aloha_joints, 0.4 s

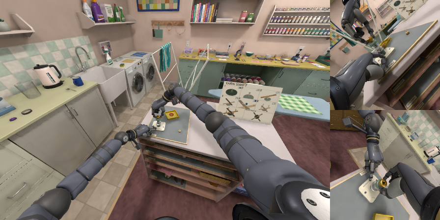R joints 67 20 -52 45 88 -78 -67, 668 -142 116, 0 1 -100, 16 99 1, 13, tips 15 28 124, 15 67 125, 6 43 74, -10 40 66, -21 39 60. L joints 44 15 -60 68 67 -27 -26, 620 -58 3, 22 -33 -92, -53 75 -40, 0, tips 33 -78 95, 29 -110 121, 6 -40 64, -9 -37 59, -22 -37 54. Torso joints 788. Base. Head -17 40. Camera 129 -24 630, 73 -23 -64, -29 -96 0
[0.762, 0.256, -1.044, 1.184, 1.172, -0.472, -0.461, 0.00, 0.033, -0.078, 0.095, 0.029, -0.110, 0.121, 0.006, -0.040, 0.064, -0.009, -0.037, 0.059, -0.022, -0.037, 0.054, 1.176, 0.345, -0.910, 0.782, 1.543, -1.367, -1.166, 0.13, 0.015, 0.028, 0.124, 0.015, 0.067, 0.125, 0.006, 0.043, 0.074, -0.010, 0.040, 0.066, -0.021, 0.039, 0.060, 0.788, 0.000, 0.000, 0.000, -0.298, 0.698]

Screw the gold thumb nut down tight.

[0.769, 0.243, -1.060, 1.150, 1.153, -0.500, -0.452, 0.00, 0.033, -0.079, 0.095, 0.027, -0.087, 0.127, 0.006, -0.040, 0.064, -0.009, -0.037, 0.059, -0.022, -0.038, 0.054, 1.167, 0.357, -0.909, 0.809, 1.529, -1.343, -1.117, 0.00, 0.016, 0.040, 0.121, 0.017, 0.055, 0.122, 0.006, 0.043, 0.071, -0.010, 0.040, 0.063, -0.020, 0.039, 0.057, 0.788, 0.000, 0.000, 0.000, -0.296, 0.698]
